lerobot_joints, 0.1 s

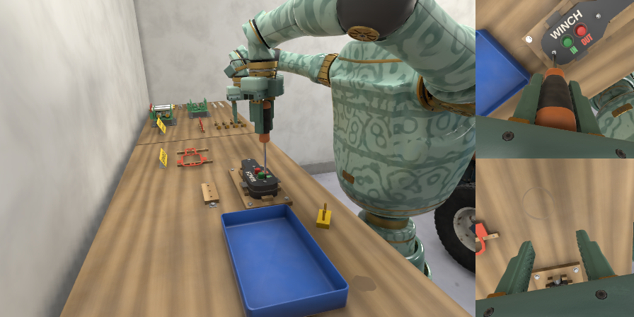R joints 123 71 -105 125 136 -111 -2, 400 -314 149, 0 0 -100, -100 -2 0, 50. L joints 126 19 -99 104 146 -102 61, 425 37 205, -1 0 -100, -79 -62 0, 29. Torso joints 274. Base. Camera 611 670 375, -17 -92 -35, -98 20 -5
{"right_j1.pos": 123.0, "right_j2.pos": 71.1, "right_j3.pos": -104.9, "right_j4.pos": 125.1, "right_j5.pos": 136.1, "right_j6.pos": -111.3, "right_j7.pos": -1.6, "right_grip.pos": 45, "left_j1.pos": 126.0, "left_j2.pos": 19.3, "left_j3.pos": -99.0, "left_j4.pos": 104.3, "left_j5.pos": 145.5, "left_j6.pos": -101.8, "left_j7.pos": 61.4, "left_grip.pos": 26, "t1.pos": 274.1, "forward.pos": 0.0, "left.pos": 0.0, "turn_left.pos": 0.0}

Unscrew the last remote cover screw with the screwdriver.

{"right_j1.pos": 123.0, "right_j2.pos": 71.1, "right_j3.pos": -104.9, "right_j4.pos": 125.1, "right_j5.pos": 136.1, "right_j6.pos": -111.3, "right_j7.pos": -1.6, "right_grip.pos": 45, "left_j1.pos": 120.3, "left_j2.pos": 19.7, "left_j3.pos": -92.5, "left_j4.pos": 104.4, "left_j5.pos": 144.8, "left_j6.pos": -109.3, "left_j7.pos": 37.9, "left_grip.pos": 0, "t1.pos": 274.2, "forward.pos": 0.1, "left.pos": -0.1, "turn_left.pos": 0.0}
